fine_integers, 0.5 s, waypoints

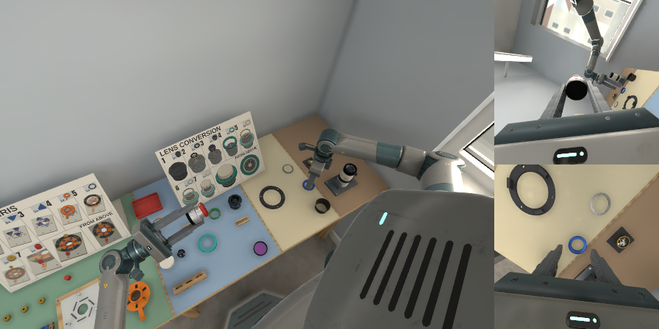R 478 -434 63, -1 1 -100, 55 -83 -1, 71. L 453 93 308, 0 -97 26, -54 -22 -81, 50. Base. Camera 123 120 1004, 49 -30 -82, -49 -87 3
47799,-43448,6296,-30020,-9008,91,7104,45271,9295,30821,4766,-16140,21011,5038,0,0,0

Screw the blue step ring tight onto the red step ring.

47803,-43466,4339,-30064,-9012,20,7104,45249,9349,30873,5677,-15327,19997,3946,-25,-29,4
